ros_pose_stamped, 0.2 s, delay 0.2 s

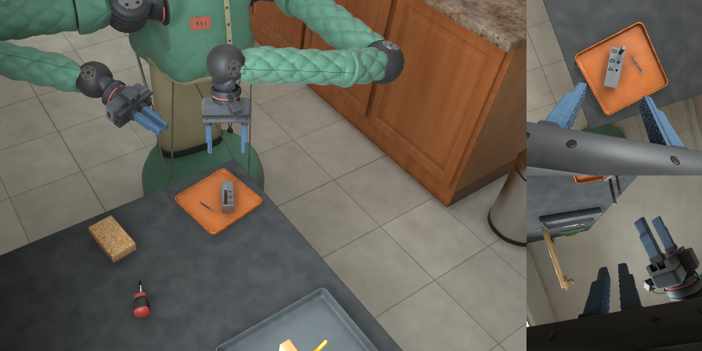R 609 -345 207, 86 47 -23, -48 88 1, 13. L 686 -208 153, 27 -12 -96, -41 -91 0, 70. Camera 1574 -622 1057, -60 36 -71, 47 88 5
right_pose: {position: {x: 0.6089, y: -0.3446, z: 0.2065}, orientation: {x: -0.189, y: 0.760, z: 0.157, w: 0.602}}
right_gripper: {position: 0.0126}
left_pose: {position: {x: 0.6861, y: -0.2075, z: 0.1530}, orientation: {x: 0.967, y: -0.206, z: 0.147, w: 0.030}}
left_gripper: {position: 0.0697}

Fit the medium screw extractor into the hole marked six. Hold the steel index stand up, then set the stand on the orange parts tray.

right_pose: {position: {x: 0.6093, y: -0.3445, z: 0.2072}, orientation: {x: -0.189, y: 0.759, z: 0.157, w: 0.603}}
left_pose: {position: {x: 0.6853, y: -0.2070, z: 0.1694}, orientation: {x: 0.967, y: -0.207, z: 0.145, w: 0.030}}
